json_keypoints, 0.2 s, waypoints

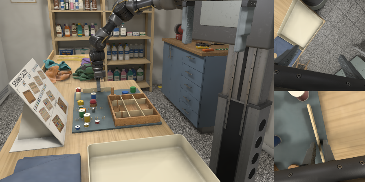R 294 -705 32, 0 0 -100, -41 -91 0, 20. L 538 245 446, 0 0 -100, 0 100 0, 110. Base. Camera 928 524 505, -57 -75 -34, -80 60 1
{"right": {"points": [294.0, -704.3, 151.8, 302.6, -686.2, 31.8, 286.0, -722.9, 31.8]}, "left": {"points": [538.2, 245.1, 565.8, 538.1, 310.0, 445.7, 538.1, 180.0, 445.8]}, "base": [0.0, 0.0, 0.000]}

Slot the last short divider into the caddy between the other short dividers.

{"right": {"points": [294.0, -704.6, 151.5, 298.5, -695.6, 31.5, 290.1, -714.1, 31.6]}}
